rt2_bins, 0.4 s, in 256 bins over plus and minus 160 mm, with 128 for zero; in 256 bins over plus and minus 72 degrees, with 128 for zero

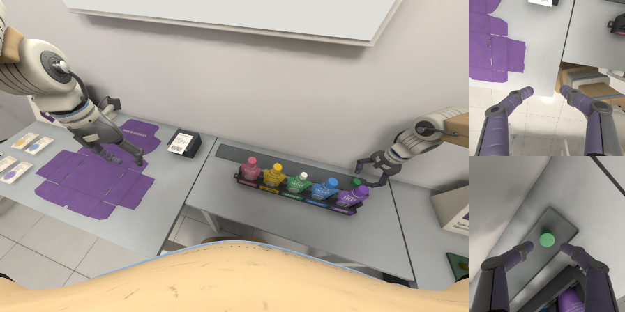R 387 -534 64, 0 0 -100, -95 -31 0, 41, tips 0 -29 146, 0 28 147. L 311 278 303, 0 0 -100, -11 -99 0, 40, tips 0 28 146, 0 -29 147. Base. Head 0 55. Camera 89 -1 646, 57 0 -82, 0 -100 0

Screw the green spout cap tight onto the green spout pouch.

0 128 130 108 128 128 128 173 128 128 128 128 128 128 128 128 128 128 128 128 174 128 128 128 128 128 128 128 128 128 128 128
